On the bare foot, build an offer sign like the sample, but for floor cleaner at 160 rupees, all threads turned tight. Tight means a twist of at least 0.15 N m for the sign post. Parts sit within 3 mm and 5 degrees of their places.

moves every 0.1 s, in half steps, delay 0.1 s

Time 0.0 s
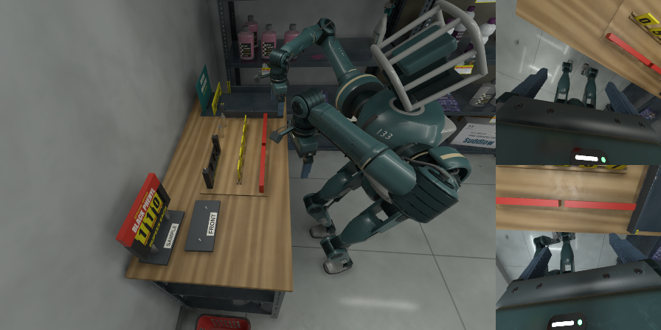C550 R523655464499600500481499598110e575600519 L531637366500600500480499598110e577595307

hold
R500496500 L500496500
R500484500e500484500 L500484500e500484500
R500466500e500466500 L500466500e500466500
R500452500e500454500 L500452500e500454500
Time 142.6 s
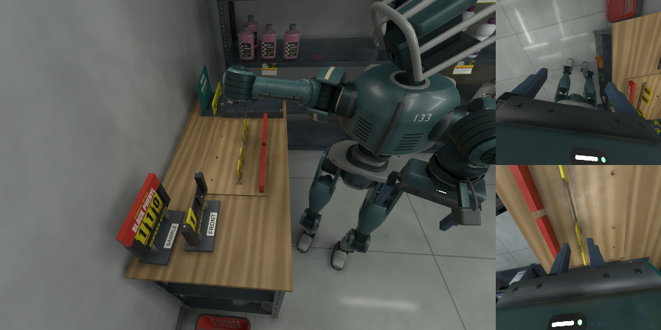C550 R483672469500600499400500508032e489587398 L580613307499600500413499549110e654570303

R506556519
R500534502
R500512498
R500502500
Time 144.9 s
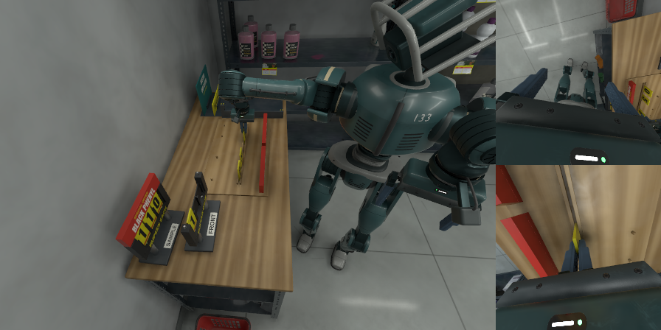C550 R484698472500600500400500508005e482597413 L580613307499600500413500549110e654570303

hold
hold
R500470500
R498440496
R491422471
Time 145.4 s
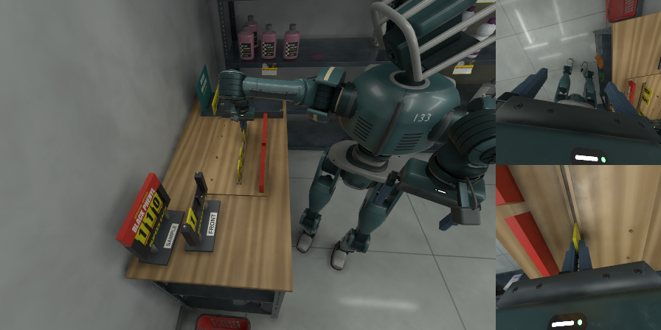C550 R484694472500600500400500508004e482596412 L580613307500600500413500549110e654570303

R481420444
R473426423
R470434413
R469442409
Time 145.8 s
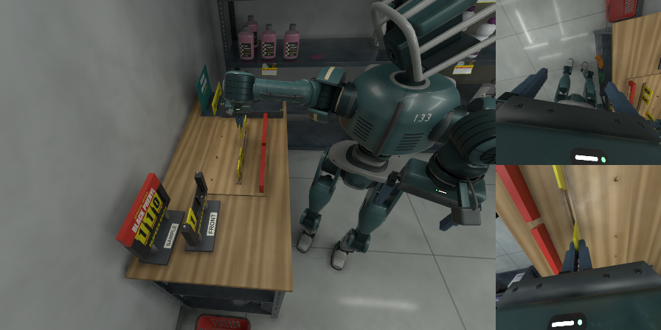C550 R480678460500600500400500508004e489588397 L580613307500600500413500549110e654570303

R469446405
R469450405498498500500
R467452402
R465454402
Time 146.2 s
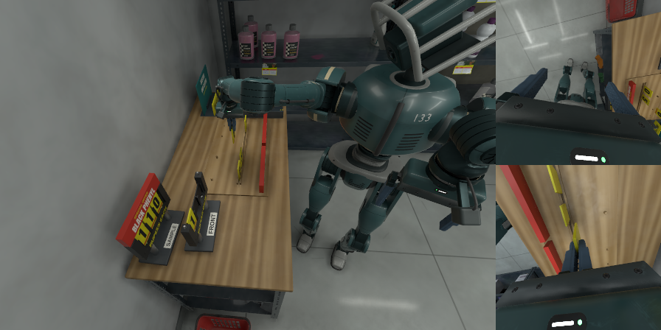C550 R473666440500600500400500507004e501584378 L580613307500600500413500549110e654570303

R465454402
R467456400
R467458400498498500500
R465460400e545496472
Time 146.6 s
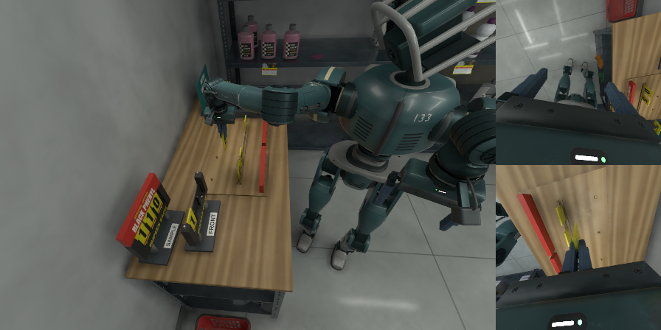C550 R466657419500600500400500507004e514583366 L580613307500600500413500549110e654570303

R465462400e538498478
R466464398e532502481
R466466396e524504484
R466468396500498500500
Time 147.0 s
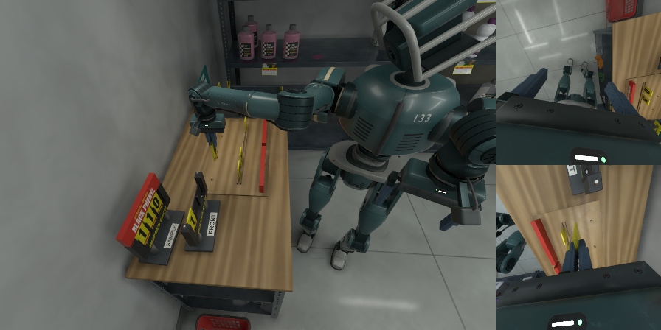C550 R459648397500600500400500506004e523583361 L580613307499600500413500549110e654570303

R466470396
R464474396
R464478394
R464486394
